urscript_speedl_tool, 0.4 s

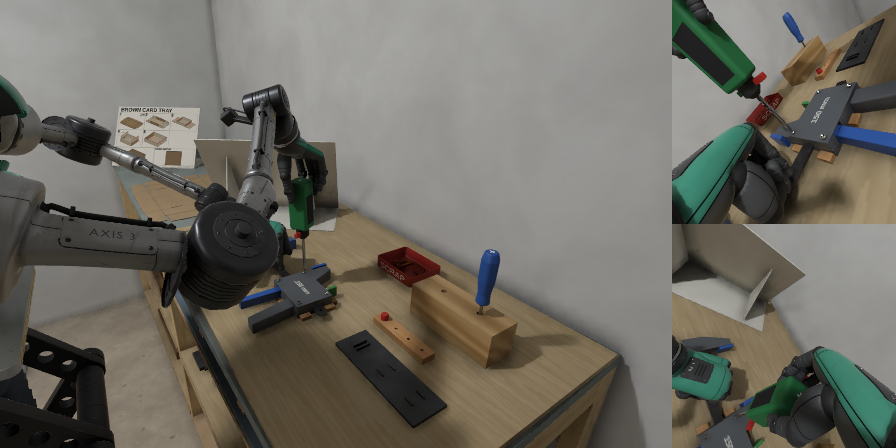R -80 272 785, 4 100 -1, 42 -1 91, 36, tips 15 21 124, 21 71 125, 4 71 125, -13 71 121, -27 66 109. L -134 467 818, 28 96 -2, -95 28 10, 0, tips 21 -44 81, 17 -51 125, 6 -43 74, -10 -40 66, -22 -38 59. Base. Camera 508, 0 40 92, 100 0 0

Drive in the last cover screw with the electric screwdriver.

speedl(in_tool([0.000, 0.000, 0.000, 0.00, 0.00, 0.00]), a=5) # right
rq_move(200) # right
set_thumb([0.000, 0.000, 0.000]) # right
set_index([0.000, 0.000, 0.000]) # right
set_middle([0.000, 0.000, 0.000]) # right
set_ring([0.000, 0.000, 0.000]) # right
set_little([0.000, 0.000, 0.000]) # right
speedl(in_tool([0.000, 0.000, 0.000, 0.00, 0.00, 0.00]), a=5) # left
rq_move(255) # left
set_thumb([0.000, 0.000, 0.000]) # left
set_index([0.000, 0.000, 0.000]) # left
set_middle([0.000, 0.000, 0.000]) # left
set_ring([0.000, 0.000, 0.000]) # left
set_little([0.000, 0.000, 0.000]) # left
set_base([0.000, 0.000, 0.000])
